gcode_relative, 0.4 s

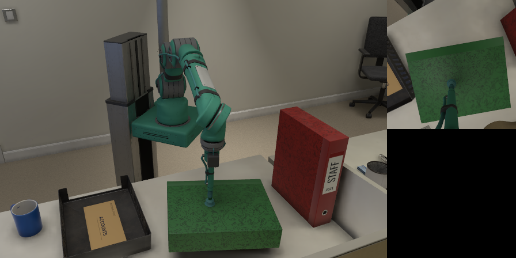R 462 -543 115, -2 -1 -100, 88 47 -2, 0. Camera 770 -1370 824, -36 82 -45, 92 40 -1

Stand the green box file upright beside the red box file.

G91 G1 X-0.7 Y18.0 Z30.6 A-0.4 B1.1 C-16.9 S0.0
